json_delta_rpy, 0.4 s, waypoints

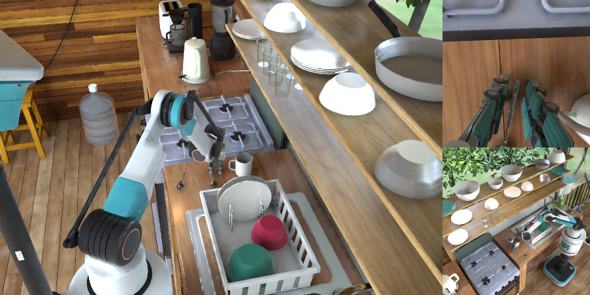R 682 -423 27, 30 -9 -95, -28 -96 0, 26. Camera -783 -115 1334, 76 -17 -62, -22 -98 0

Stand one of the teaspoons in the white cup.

{"arm": {"position": {"x": -0.1, "y": 0.4, "z": 3.0}, "rotation": {"roll": -0.1, "pitch": -0.1, "yaw": 0.0}, "grip": 0.00}}
